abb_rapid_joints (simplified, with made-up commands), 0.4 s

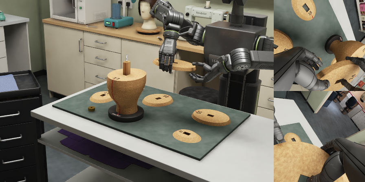R joints 123 17 -113 71 109 -64 30, 612 -41 1114, -13 -5 -99, 93 34 -13, 51, tips 12 5 105, 18 72 105, 3 65 104, -11 67 102, -23 74 92. L joints 97 44 -90 88 -40 52 -66, 569 43 1109, -1 -99 10, -16 10 98, 33, tips 12 -16 105, 18 -62 105, 3 -62 106, -10 -63 102, -23 -65 92. Torso joints 673. Base. Camera 1923 733 1591, -76 -54 -36, -59 81 2
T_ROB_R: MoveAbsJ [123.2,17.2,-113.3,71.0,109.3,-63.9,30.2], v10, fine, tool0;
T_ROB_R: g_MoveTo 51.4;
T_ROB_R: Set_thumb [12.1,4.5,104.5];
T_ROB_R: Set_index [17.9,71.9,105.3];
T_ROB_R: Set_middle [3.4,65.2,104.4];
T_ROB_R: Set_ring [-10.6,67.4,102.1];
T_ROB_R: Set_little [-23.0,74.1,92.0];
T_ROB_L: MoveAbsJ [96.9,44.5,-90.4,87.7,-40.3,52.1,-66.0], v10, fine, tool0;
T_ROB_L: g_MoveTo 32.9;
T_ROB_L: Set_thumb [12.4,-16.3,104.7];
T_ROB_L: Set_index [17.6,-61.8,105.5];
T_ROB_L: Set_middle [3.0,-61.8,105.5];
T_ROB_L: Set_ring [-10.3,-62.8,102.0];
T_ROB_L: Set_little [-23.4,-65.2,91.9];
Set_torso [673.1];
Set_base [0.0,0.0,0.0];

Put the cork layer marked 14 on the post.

T_ROB_R: MoveAbsJ [123.3,17.2,-113.3,70.9,109.3,-64.0,30.2], v10, fine, tool0;
T_ROB_R: g_MoveTo 36.6;
T_ROB_R: Set_thumb [12.9,19.5,104.2];
T_ROB_R: Set_index [17.0,61.1,105.1];
T_ROB_R: Set_middle [3.4,64.4,105.0];
T_ROB_R: Set_ring [-10.6,66.6,102.0];
T_ROB_R: Set_little [-23.2,75.2,91.2];
T_ROB_L: MoveAbsJ [96.5,42.8,-90.2,88.3,-41.3,49.4,-65.5], v50, fine, tool0;
T_ROB_L: g_MoveTo 16.7;
T_ROB_L: Set_thumb [12.4,-24.3,104.8];
T_ROB_L: Set_index [17.5,-52.3,105.6];
T_ROB_L: Set_middle [3.0,-52.0,105.5];
T_ROB_L: Set_ring [-10.2,-54.6,101.9];
T_ROB_L: Set_little [-23.4,-57.5,91.9];
